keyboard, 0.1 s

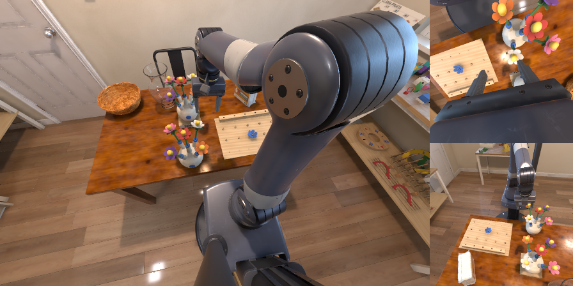R -30 421 404, -8 99 -11, -98 -10 -18, 70. Base. Head -8 60. Camera 745, 0 86 50, 100 0 0

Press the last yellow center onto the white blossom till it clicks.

> d6 r8 s2 i2 l1
